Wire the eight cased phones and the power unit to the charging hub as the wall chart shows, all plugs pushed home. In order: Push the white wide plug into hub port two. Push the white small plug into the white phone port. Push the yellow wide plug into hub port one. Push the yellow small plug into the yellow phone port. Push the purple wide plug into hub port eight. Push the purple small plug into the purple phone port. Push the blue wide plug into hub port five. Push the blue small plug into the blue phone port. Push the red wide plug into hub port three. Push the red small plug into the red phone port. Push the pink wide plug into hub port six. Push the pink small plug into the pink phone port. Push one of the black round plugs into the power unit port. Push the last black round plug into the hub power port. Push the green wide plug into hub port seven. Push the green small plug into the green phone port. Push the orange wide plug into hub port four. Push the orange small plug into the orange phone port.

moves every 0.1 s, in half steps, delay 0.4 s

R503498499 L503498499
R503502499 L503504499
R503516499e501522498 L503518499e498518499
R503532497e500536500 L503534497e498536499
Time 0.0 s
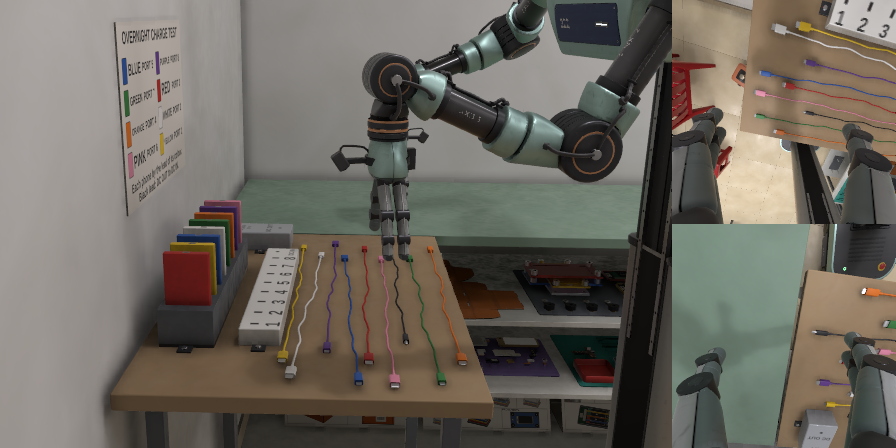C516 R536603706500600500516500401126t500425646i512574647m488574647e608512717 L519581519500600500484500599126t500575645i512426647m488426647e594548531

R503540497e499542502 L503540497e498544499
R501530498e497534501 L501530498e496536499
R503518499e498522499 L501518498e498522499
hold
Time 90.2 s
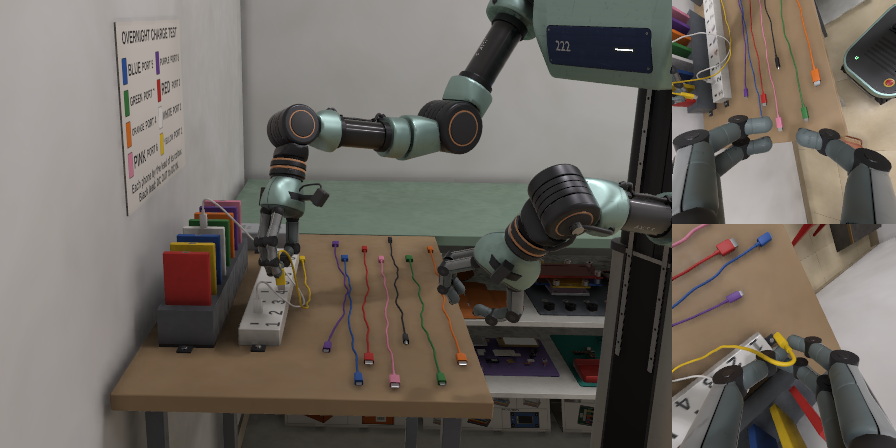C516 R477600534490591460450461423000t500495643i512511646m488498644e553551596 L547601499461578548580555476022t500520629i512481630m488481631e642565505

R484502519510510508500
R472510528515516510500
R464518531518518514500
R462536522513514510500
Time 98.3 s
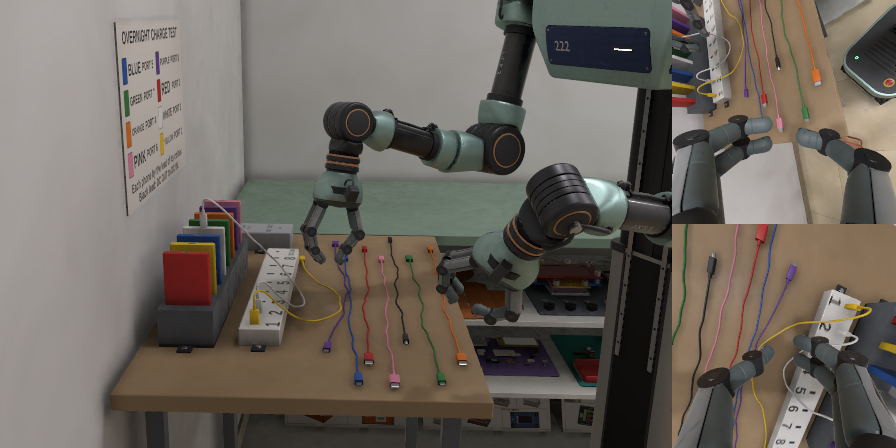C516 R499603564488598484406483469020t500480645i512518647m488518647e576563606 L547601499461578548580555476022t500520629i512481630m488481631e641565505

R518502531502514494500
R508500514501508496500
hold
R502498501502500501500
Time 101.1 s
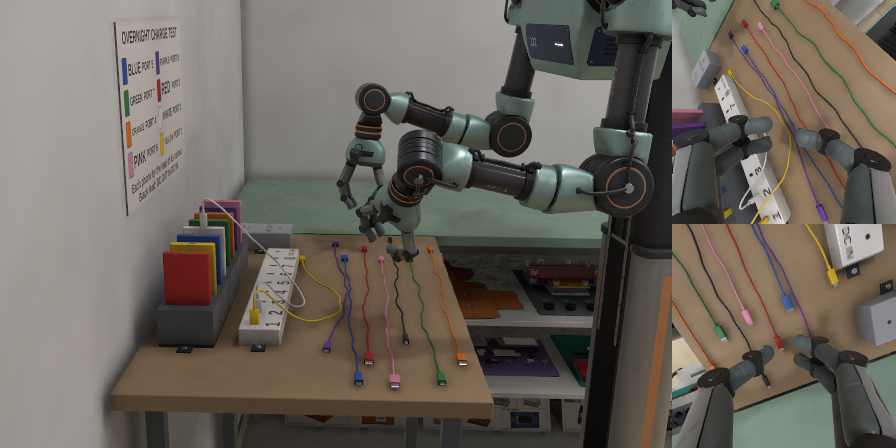C516 R514604660490599495406493533020t500480645i512518647m488518647e596565671 L522601571481578559566555449022t500520629i512481630m488481631e612565542

Lt500505506i500495506m500495505
Lt500519514i500479515m500479514
Lt500539518i500460517m500459517
Lt500544511i500455510m500454510
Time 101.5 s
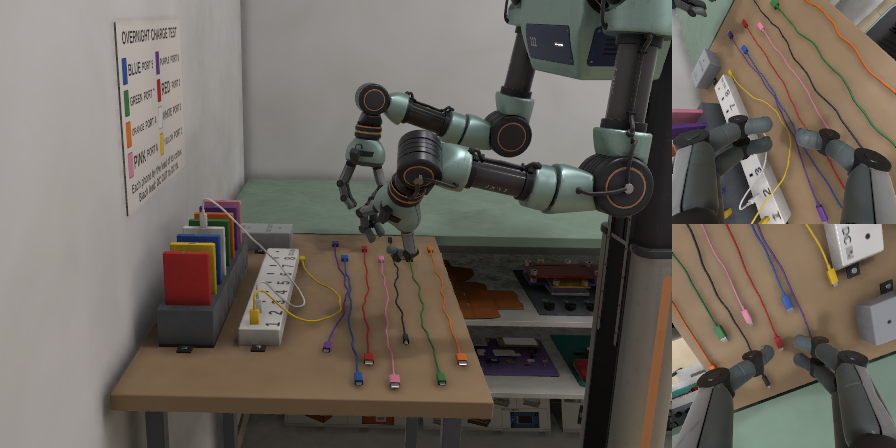C516 R514604660491599495406493533020t500480645i512518647m488518647e596565671 L521601570481578559566555449022t500520629i512481630m488481631e612565542

Li500470502m500470502
Lt500519497i500482498m500483498
hold
hold
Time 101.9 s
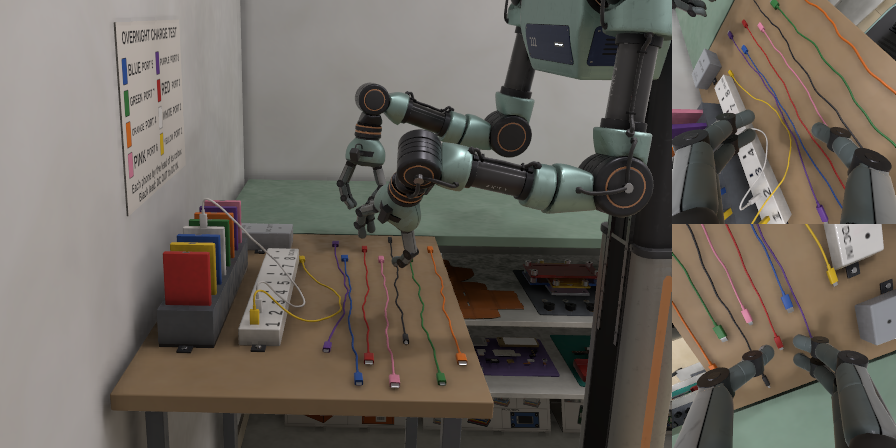C516 R514604660490599495406493533020t500480645i512518647m488518647e596565671 L522601570481578559566555449080t500548647i512452648m488451648e612565542

hold
Rt500494502i500507502m500507502
Rt500476506i500524505m500524505
Rt500459504i500543503m500543503
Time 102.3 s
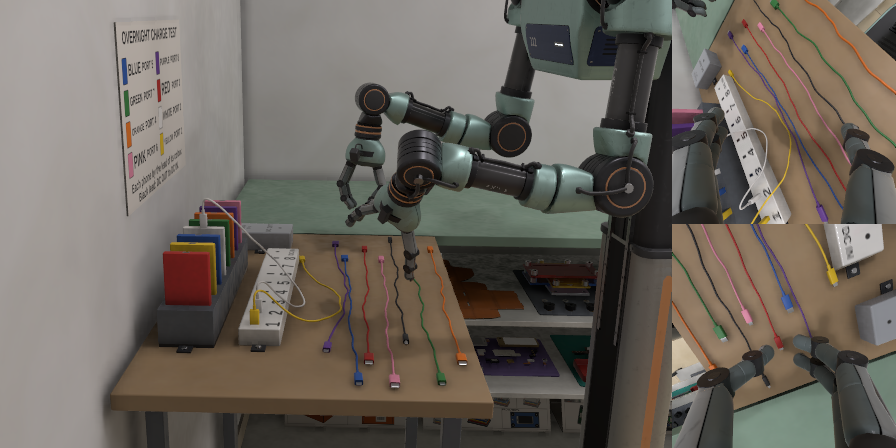C516 R514604660491599495406493533020t500480645i512518647m488518647e596565671 L521601570481578559566555449126t500574646i512426647m488427647e612565542

Rt500454498i500545498m500545498
Ri500534495m500534495
Rt500482495
hold
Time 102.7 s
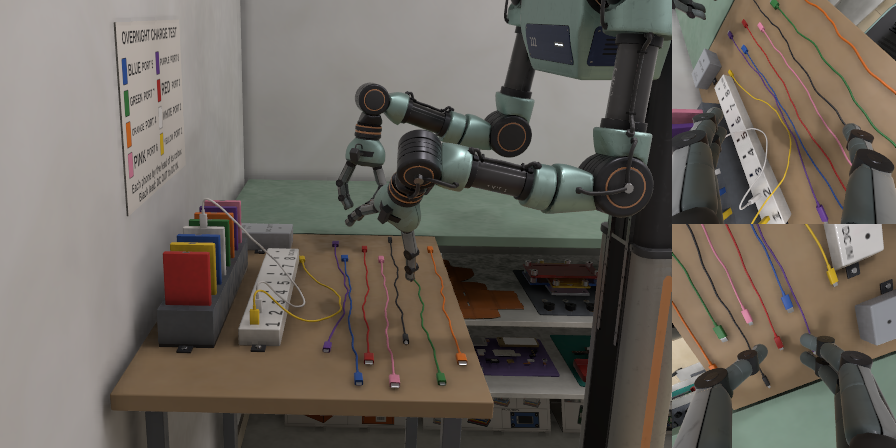C516 R514604660490599495406493533049t500466650i512532651m488532651e596565671 L522601570481578559566555449126t500575645i512426647m488426647e612565542

hold
R498500499500492500500t500503500i500497500m500498500 L497496501t500496500i500504500m500503500
R493502497502484501500t500512500i500489500m500489500 L494494500t500487500i500512500m500512500
R487504495502474501500i500489500 L487492499502502501500
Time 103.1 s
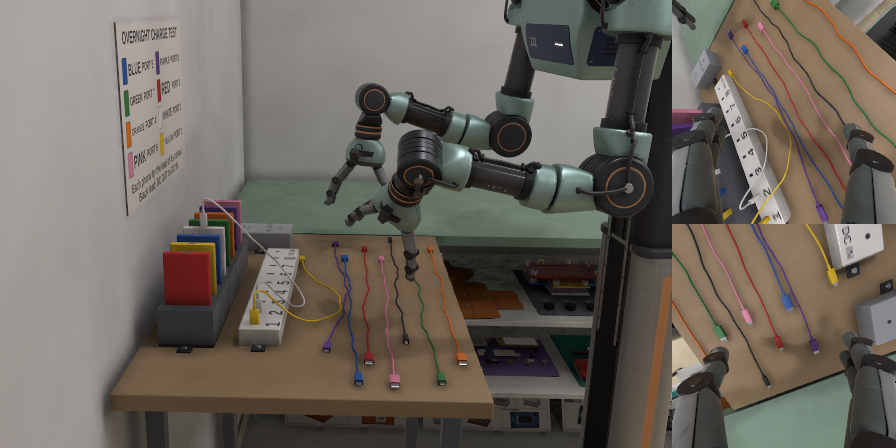C516 R514604660491599495406493533126t500427646i512573647m488573647e596565671 L522601570481578559566555449126t500575645i512426647m488426647e612565542

R482506491504466500500t500510499i500490499m500490499 L481492499503502499500t500489500i500510499m500510499
R480508490504464500500t500507499i500490499m500490499 L478490500503502499500t500493500i500510499m500510499
R480506490504464500500t500506500i500489500m500489500 L480490501504502500500t500494500i500511500m500511500
R481506493502464501500t500505500i500488500m500489500 L483490500t500495500i500512500m500512500
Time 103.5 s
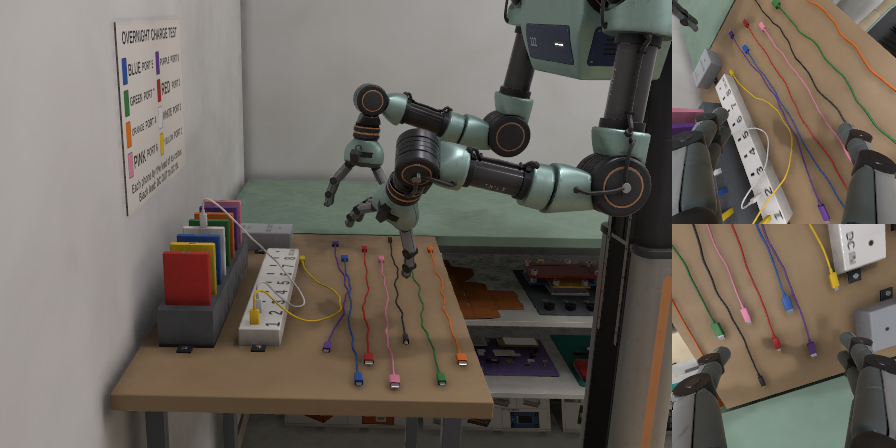C516 R513605660491599495403492525116t500433646i512566647m488566648e595565670 L520600570481578559566555449116t500567646i512434647m488434647e611565542

R483506493502464501500t500506500i500488498m500488499 L483490500502502501500t500494500i500512500m500512500
R483506493504464501500t500507500i500488494m500489495 L481490499502502501500t500493500i500512500m500512500
R482506491503464499500t500508500i500487488m500488490 L481490499t500492500i500512500m500512500
R480506490503464499500t500508499i500487486m500487485 L481490499503502499500t500492500i500512500m500512500
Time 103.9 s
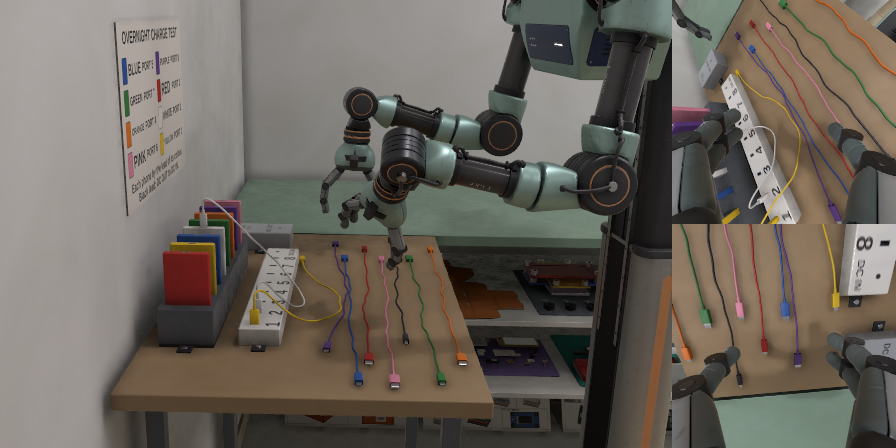C516 R508607658493600496400493498094t500443646i512553647m488554647e591564668 L515599570482577562566556449093t500557646i512447647m488447647e605565541

R482506491502464501500t500509495i500489490m500489489 L480490501504502500500t500491500i500512500m500512500
R483506493502464501500t500509492i500497495m500497494 L479490498t500491500i500512500m500512500
R483506493502464501500t500510488i500498498m500497498 L481490499502500501500t500491500i500512500m500512500
R481506493502464501500t500512488 L482488502502502501500t500488500i500512500m500512500
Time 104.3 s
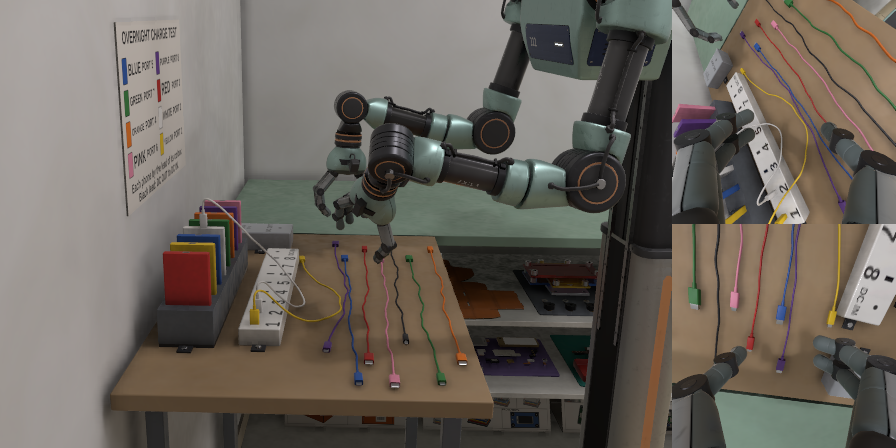C516 R504609656495600496405494470069t500451646i512536638m488538640e586563666 L511597570483576563565557449071t500549646i512461647m488461647e600564541

R481508493503464499500t500510494i500498500 L482490502503502499500t500488500i500505500m500505500
R482506491503464499500t500506502i500492498m500493498 L481490499503502499500t500488500i500505500m500505500
R482506491502462501500t500496503i500499500m500499500 L481490499503502499500t500487500
R484506492502464501500t500498497 L481490499502502501500t500498499i500504499m500504499
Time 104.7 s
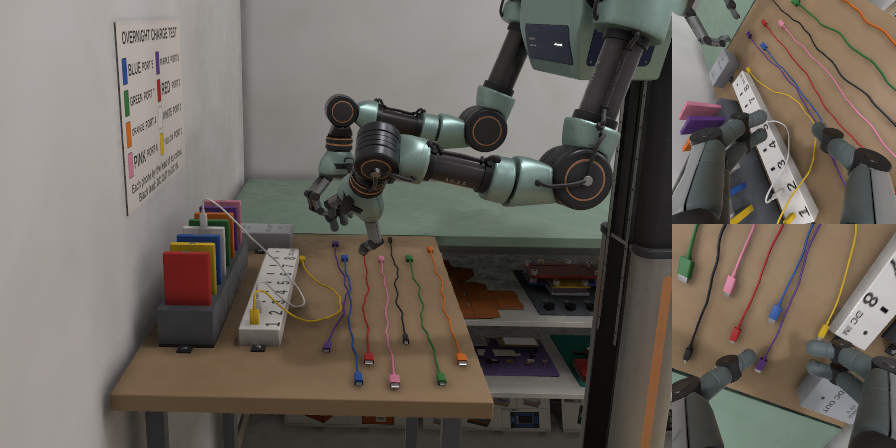C516 R499611654496600496417494445049t500464635i512529630m488530631e581562664 L506595570484574565565558450046t500538646i512475647m488476647e595562540

R483506493502464501500t500500496i500503501 L483490500502502501500t500494498i500507498m500507498
R483506493502464501500t500503497 L482488502504502501500t500497500i500501500m500501500
R483506493503464499500t500502499 L480488501t500491498i500504499m500504499
R483506493501464498500 L481490499503500499500t500488496i500506498m500506498
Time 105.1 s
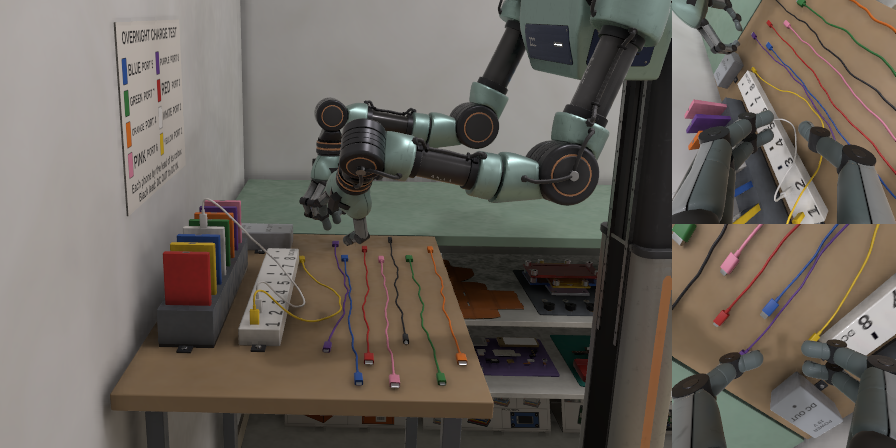C516 R495613653497600497435496424040t500469634i512525630m488526630e576560663 L502593570486573567564558450025t500523646i512481647m488482647e590560540

R481506493500464500500 L481490499503502499500t500500501i500497501m500497501
R479512492502464501500 L481490499
R478518489503464499500 L480490501502502501500
R476524489503462499500 L480490501
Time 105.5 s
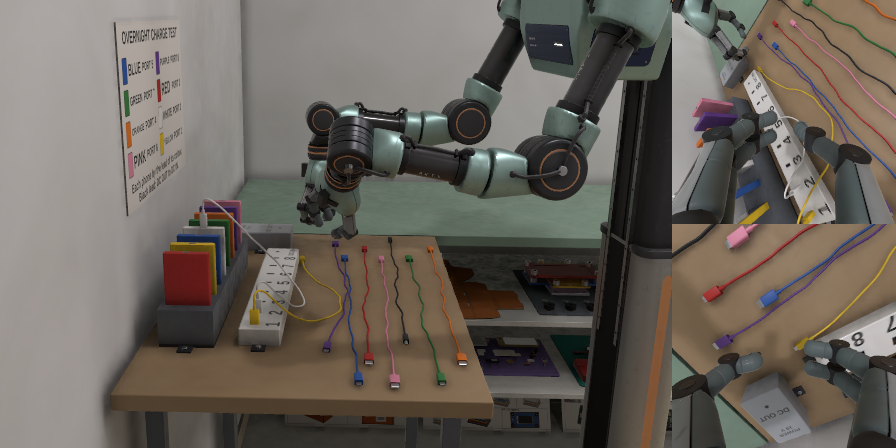C516 R491614651499600498458498409040t500471630i512527630m488528631e572557661 L497591570486572568563559450014t500517644i512486646m488486646e585558540

R478526489502464501500 L483490500503500499500t500501500
R482524491502472501500 L486490499503500499500
R485516494502480501500 L491494501502502501500
R493506497499490502500 L497496501
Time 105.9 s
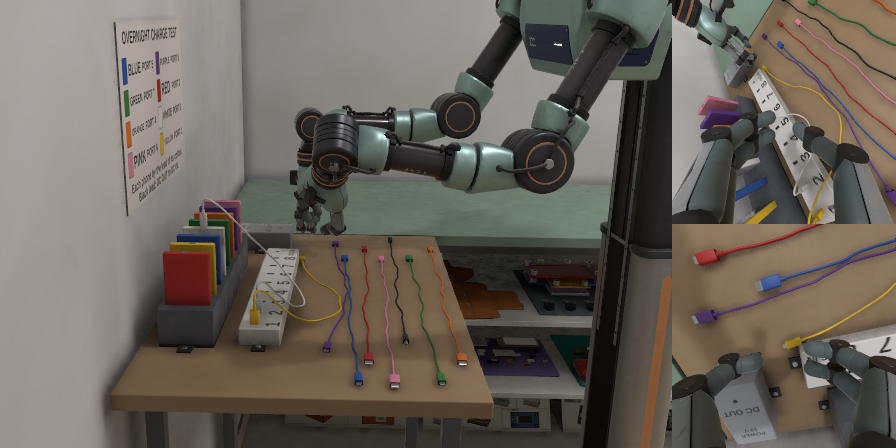C516 R486618649501600499485499401040t500471630i512527630m488528631e565554660 L492590570487571570563560451019t500518646i512483647m488483647e580556539

L502496501
hold
R504496501500500500500
hold
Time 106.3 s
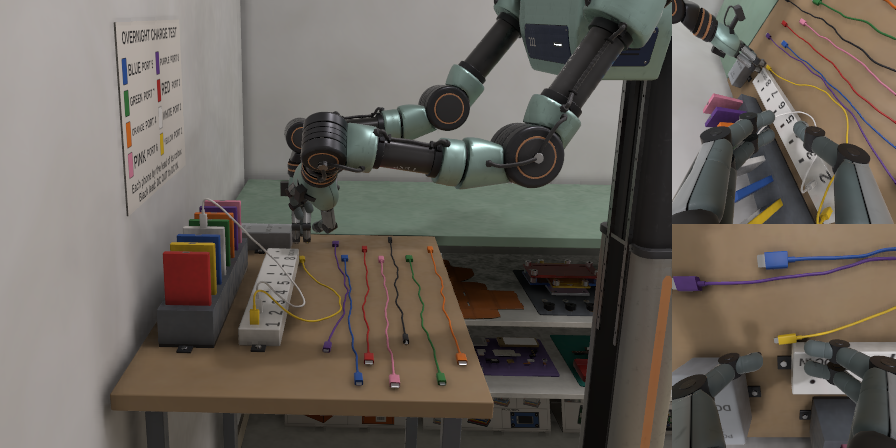C516 R481623647501600500504500400040t500471630i512527630m488528631e559549658 L489589570488570571563561451020t500519646i512482647m488482647e576553539

hold
hold
R502498501
hold
hold
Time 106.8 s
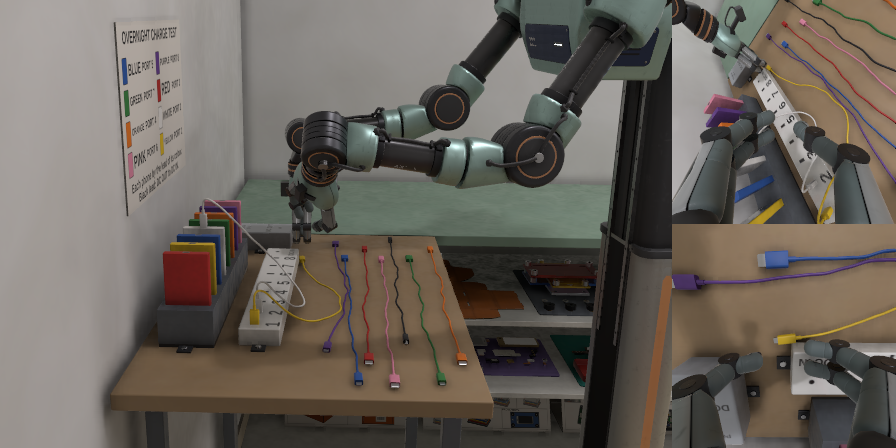C516 R481623647501600500504500400040t500471630i512527630m488528631e559549658 L489588570488570571563561451020t500519645i512482647m488482647e575553539

L502498501
Rt500505500i500496500m500496500
R502498501500508500500t500508500i500493500m500493500
R502498501500516500500t500505498i500496499m500496499
R504498501500524500500t500501500i500498500m500498500
R504498501500532500500t500501500i500495500m500495500
